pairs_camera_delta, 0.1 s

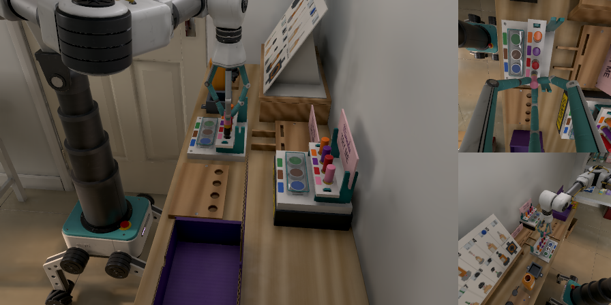R -3 -103 988, -1 79 61, 86 31 -39, 13, tips 0 -14 198, 11 6 199, -11 6 199. Base. Camera 1486, 1 -79 -61

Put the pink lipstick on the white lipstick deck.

position x=-1 y=+1 z=+0 rotation rx=-0.2 ry=+0.2 rz=-0.2 grip=-13 thumb thumb_x=+0 thumb_y=+14 thumb_z=-5 index index_x=-19 index_y=-11 index_z=-9 middle middle_x=+20 middle_y=-11 middle_z=-10 | base forward=+0 left=+0 turn_left=+0.0
